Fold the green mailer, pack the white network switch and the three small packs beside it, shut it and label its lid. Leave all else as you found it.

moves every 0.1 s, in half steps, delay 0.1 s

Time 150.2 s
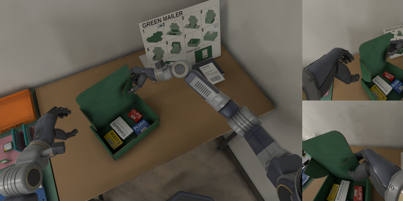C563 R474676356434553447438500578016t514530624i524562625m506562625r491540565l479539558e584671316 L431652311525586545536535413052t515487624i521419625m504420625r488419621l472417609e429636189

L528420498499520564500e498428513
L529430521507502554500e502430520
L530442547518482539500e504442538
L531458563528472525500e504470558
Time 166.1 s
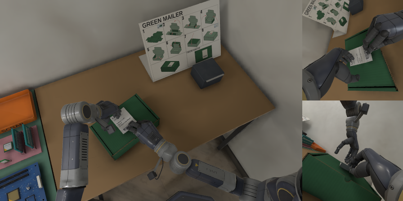C563 R478695319438556555458417537000t515540624i523551625m506551625r490543556l478542551e594706258 L460693327492599488447486416056t515489625i521417626m504418625r488418622l472416610e446651238

L502522498
L502516498
L499514496
Rt502512496i498493497l500500499 L499514496
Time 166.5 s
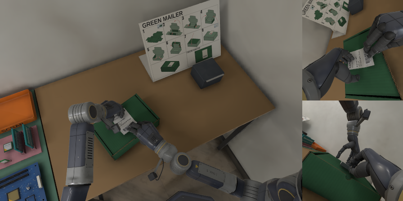C563 R478695319438556555458417537000t515539624i523551625m506550625r490543556l478542551e594706258 L460696328493599490447487416055t515489625i521419625m504419625r488418622l472416610e447653237

Lm500498500
hold
Rt501509497i499494498m500496498 Li500497500
Rt500503499i500498499m500499499 L499514496m499497501
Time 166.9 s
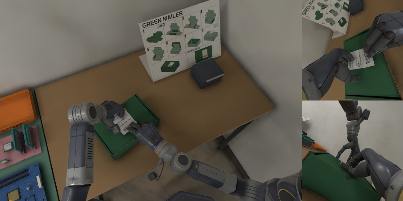C563 R478695319438556555458417537000t515539624i523551625m506550625r490543556l478542551e594706258 L460696328493599490447488416055t515489624i521420625m504419625r488418622l472416610e447653237

R502496498t500499500i500501500m500501500 L499516496i500496500
Rt500498500i500502500m500502500 L499518496
R502496498t500497500i500504500m500504500 Li500495501
R502496498t500496500i500505500m500505500 Lm500496502
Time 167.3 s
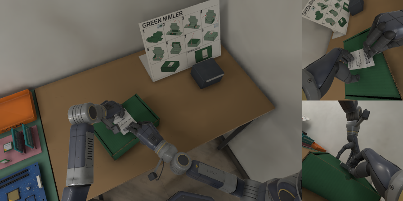C563 R478695319438556555458417537000t515537624i524552625m506551625r490543556l478542551e594706258 L461696328493599490447488416054t515488624i521420625m504419624r488418622l472416610e447654237

R504496497t500495499i500508500m500508500r500498503l501498503 L497520495i500494501m500495502
R508496490t500495499r500499503l501498505
R513496485m500505501r500498506l501499504 L499520494i500493501
R518494480500500500500t500498500r500499503l501498503 L499520494m499494501
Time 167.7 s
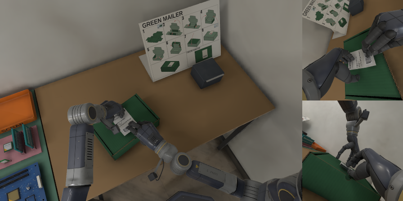C563 R478695319438556555458417537015t515530624i524560625m506559624r490542559l478540554e594706256 L460696328494599491447489416054t515488624i521419625m504419625r488418622l472416610e447654237

R520496476t501499500r500500502l501499504 L497520495495498503500i499493500
R522496469r500500502l500499504 Lm499494501
R524496467t502501500
R515498485t500504500r500500502 Li498494500
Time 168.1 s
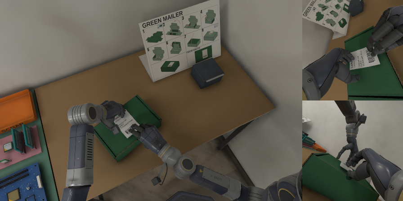C563 R483694313438556555458417537017t515529624i524561625m506561625r490541563l478539559e597705247 L461696328494599491447489416057t515488624i522417625m504416625r488418622l472416610e447654237

Rr500500502 Li498495500
Lm500498502
R500502502
Rr500499501 Li499496500
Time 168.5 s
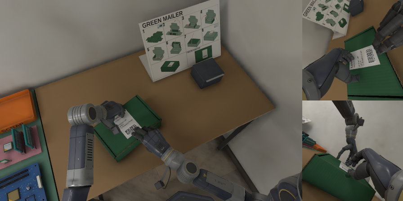C563 R484694312438556555458417537013t515533624i524561625m506561625r490541565l478539559e597705246 L461696328494599491447489416057t515488624i521417625m504417625r488418622l472416610e447654237

R504498497t500495500i500505500m500505500 L497518495i499496500
R522480485500498500500t500487500i500513500m500513500 L503510487493496504500
R542462477498498498500t500479500i500521500m500521500 L512498479493494504500m500498502
R561460490495510495500t500481500i500518500m500518500 L522490469i500498500
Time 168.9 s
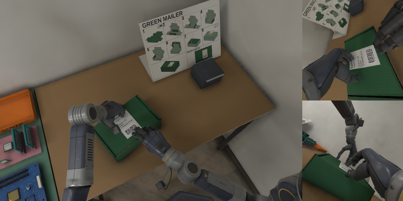C563 R487691311438556554458417537030t515525624i524569625m506569625r490540566l478539559e599704239 L461695327493599490448488415059t515488624i520414625m503415626r488418622l472416610e446654236

R571470508490522492500t500488500i500511500m500511500 L530488465i501503500m501500501
R575478519487526488500 L530502465i501504500m501502499e489510476
R576480523487528488500 L528520468e491516475
R575480526487528488500 L516520480i500502500m500502499
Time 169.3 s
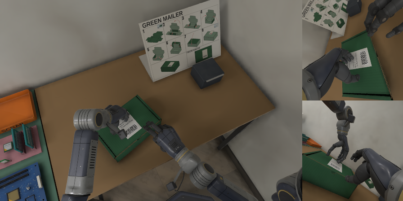C563 R502685312450564558459423549060t515509624i524584625m506584625r490540566l478539559e602703234 L467695320493599488449486415057t515488624i521416625m504416626r488418622l472416610e443657231

R570482523488526490500 L508510490
R544488514493516493500 L513496483
L525486471i501501500
L530496465500500500500
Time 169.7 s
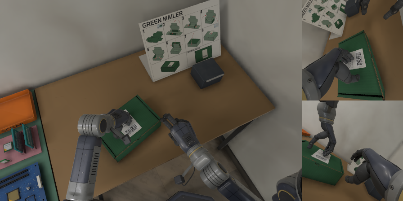C563 R514682316463571560463430560060t515509624i524584625m506584625r490540566l478539559e602703233 L470695317493599488449486415056t515488624i521418625m504417626r488418622l472416610e442657228

R502500498 L530516465
L518518478
L506504491
L494468489e490476500
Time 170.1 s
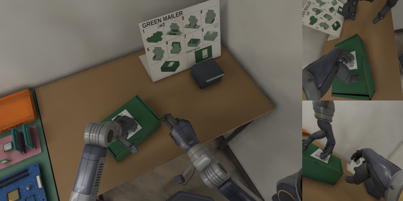C563 R514682316463571560463429560060t515509624i524584625m506584625r490540566l478539559e602703233 L474696312493599490450488414056t515488624i521418625m504418625r488418622l472416610e442660225

L480430482
L456420462
L435436444
L417456435509494494500
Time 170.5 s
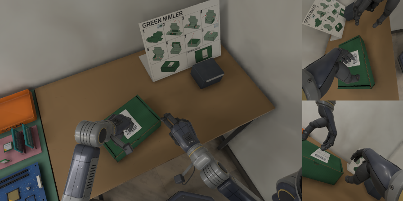C563 R514683317463571560463429560060t515509624i524584625m506584625r490540566l478539559e602703233 L467684306493599489449487415056t515488624i521418625m504417626r488418622l472416610e437654219

L409472435520488490500e484528401
L405484436526486487500e495538393
L405486436528486486500
L405486436528484486500
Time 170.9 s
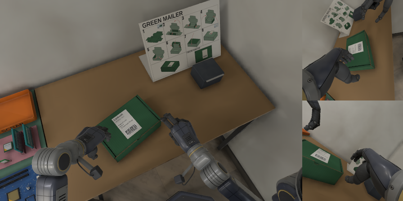C563 R514682316463571560463429560060t515509624i524584625m506584625r490540566l478539559e602703233 L448678293501600504457504410056t515488624i521418625m504417626r488418622l472416610e436662197

L412488440526484489500
L447494462515490493500
L485498487
hold
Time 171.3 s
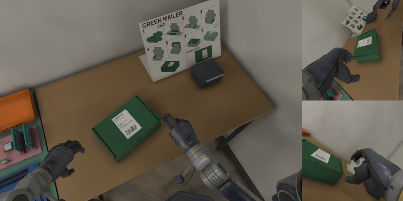C563 R514682316463571560463429560060t515509624i524584625m506584625r490540566l478539559e602703233 L433676283508598520466521408056t515488624i521418625m504417626r488418622l472416610e439669187

hold
hold
L502498500
hold
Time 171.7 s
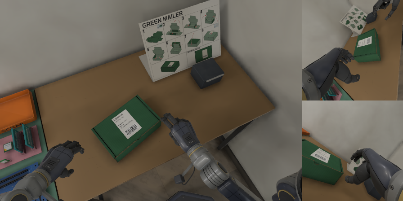C563 R514682316463571560463429560060t515509624i524584625m506584625r490540566l478539559e602703233 L433676283507598519466521408056t515488624i521418625m504417626r488418622l472416610e439668188

hold
hold
hold
hold
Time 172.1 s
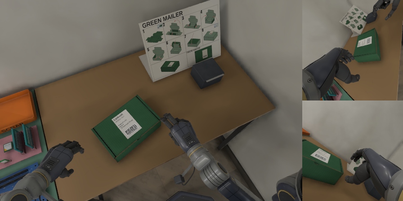C563 R514682316463571560463429560060t515509624i524584625m506584625r490540566l478539559e602703233 L433676283507598519466521408056t515488624i521418625m504417626r488418622l472416610e439668188

hold
hold
hold
hold
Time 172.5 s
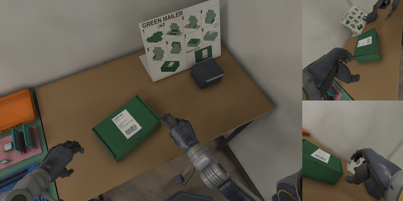C563 R514682316463571560463429560060t515509624i524584625m506584625r490540566l478539559e602703233 L433676283507598519466521408056t515488624i521418625m504417626r488418622l472416610e439668188

done
